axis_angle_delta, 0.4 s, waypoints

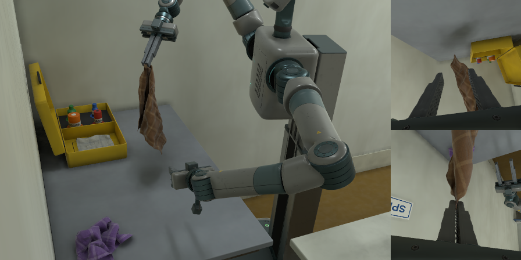R 550 62 499, 36 74 -57, -90 44 0, 3. L 449 322 221, 18 -90 -40, 98 20 0, 50. Base. Camera 572 1495 1045, -12 -86 -49, -99 12 4

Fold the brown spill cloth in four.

right position: 0.1 0.0 0.1; rotation: -0.02 0.00 1.00 14.9; gripper: 0.3
left position: 1.3 -1.8 -0.9; rotation: -0.96 -0.24 0.13 7.2
base: 0.0 0.0 0.0
